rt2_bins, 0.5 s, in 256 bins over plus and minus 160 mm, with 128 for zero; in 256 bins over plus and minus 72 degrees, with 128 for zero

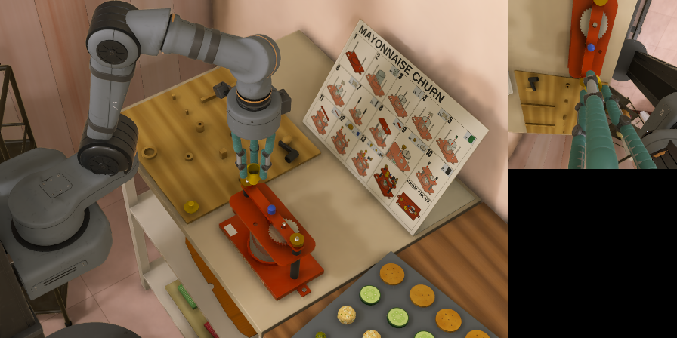R 446 -144 1057, 1 1 -100, -59 -81 -1, 31. Base. Camera -110 -977 2265, 35 53 -77, 83 -55 0

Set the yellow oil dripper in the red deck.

0 113 101 79 128 128 128 204 128 128 128
